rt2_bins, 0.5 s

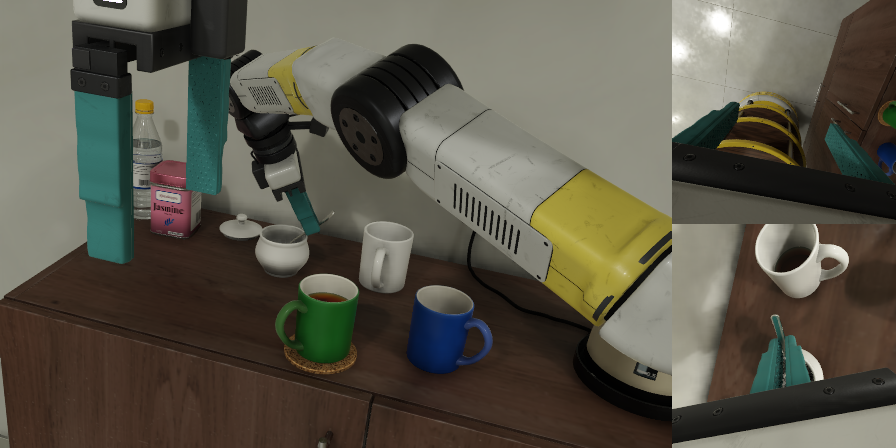R 579 -673 913, -33 -35 -87, -41 89 -20, 7. L 510 -57 1185, 0 0 -100, 0 -100 0, 110. Camera 309 318 1363, 21 -89 -40, -96 -27 11

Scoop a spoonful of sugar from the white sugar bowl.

0 124 127 125 173 88 92 255 128 128 128 128 128 128 0
